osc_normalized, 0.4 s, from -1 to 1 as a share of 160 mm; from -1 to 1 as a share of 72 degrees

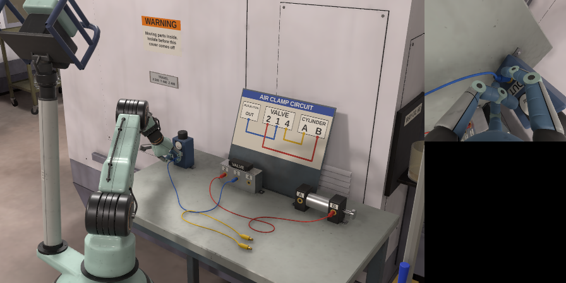R 625 377 48, 53 -1 -85, 85 -1 53, 31, tips 0 28 102, 18 10 147, -18 11 146. Base. Camera -734 -939 958, 72 57 -40, 62 -78 -1

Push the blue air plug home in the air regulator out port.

[0.000, 0.000, 0.000, 0.000, 0.000, 0.000, 0.79, 0.000, 0.000, 0.000, -0.125, -0.062, -0.091, 0.127, -0.067, -0.092, 0.000, 0.000, 0.000]
